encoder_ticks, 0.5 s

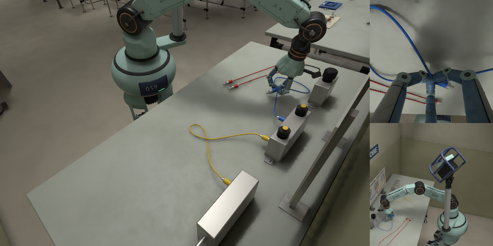R joints -40 53 60 -6 72 129, 450 389 894, -13 -13 -98, 7 -99 12, 0, tips 0 0 133, 10 6 130, -9 3 133. Torso joints 269. Camera 941 -205 1430, -66 26 -71, 42 90 -6
1592,2648,2726,1977,2869,3516,0,0,0,133,10,6,130,-9,3,133,269

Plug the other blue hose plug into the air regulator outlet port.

1546,2576,2812,1923,2864,3373,7,0,15,119,-6,-3,117,14,-8,113,269
